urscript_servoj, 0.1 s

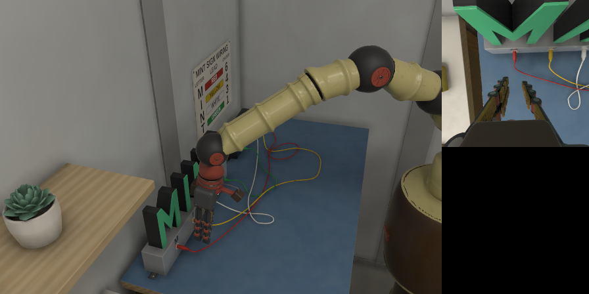R joints -21 42 15 61 -5 55 35, 769 258 132, 13 -2 -99, -20 -98 0, 32. Torso joints 259. Base. Camera 571 1056 909, 15 -84 -52, -99 -15 -4
servoj([-0.3593, 0.7261, 0.2564, 1.0722, -0.0827, 0.9647, 0.6085])
rq_move(193)
set_torso([0.259])
set_base([0.000, 0.000, 0.0000])

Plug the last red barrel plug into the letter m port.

servoj([-0.3736, 0.6776, 0.2653, 1.1143, -0.0865, 0.9733, 0.6241])
rq_move(120)
set_base([0.000, 0.000, -0.0004])
